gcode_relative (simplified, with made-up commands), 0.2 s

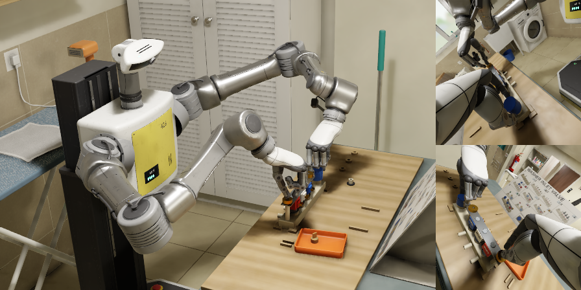R 605 -93 116, 3 2 -100, 88 48 4, 0, tips 17 41 134, 18 60 135, 6 47 80, -11 43 72. L 597 122 79, -1 -2 -100, 14 99 -2, 25, tips 14 -22 134, 16 -79 135, 7 -47 72, -11 -45 64. Base. Camera 1184 -1476 954, -45 79 -42, 88 47 -6

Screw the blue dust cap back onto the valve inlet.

T2 G91 G1 X0.5 Y0.3 Z-0.3 A0.2 B0.0 C20.5 S26.1
T2 M100 (index) 0.0 -0.9 0.0
T2 M100 (middle) 0.0 0.1 4.2
T2 M100 (ring) 1.0 0.9 3.2
